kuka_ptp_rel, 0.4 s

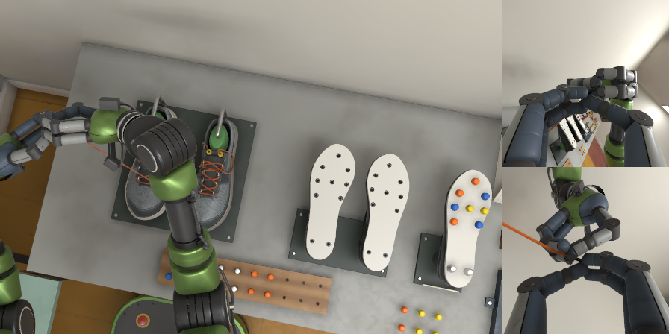R joints -20 42 91 40 -88 -80, 622 190 522, -12 99 -3, -60 -5 80, 0, tips 0 -5 129, 12 5 132, -12 4 131. L joints 19 17 100 128 -84 65, 619 175 496, 60 -79 15, -60 -32 73, 0, tips 0 5 130, 12 -5 131, -12 -3 131. Torso joints 674. Base. Camera 489 -206 1452, 13 4 -99, 19 -98 -1

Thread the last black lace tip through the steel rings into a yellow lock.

R: GRIP(5.6)
R: SET_thumb({thumb_x 0.0, thumb_y -4.5, thumb_z 0.7})
R: SET_index({index_x 0.0, index_y 3.3, index_z -0.1})
R: SET_middle({middle_x 0.0, middle_y 2.4, middle_z 0.0})
L: SET_thumb({thumb_x 0.0, thumb_y 1.0, thumb_z 0.4})
L: SET_index({index_x 0.0, index_y -1.5, index_z 0.1})
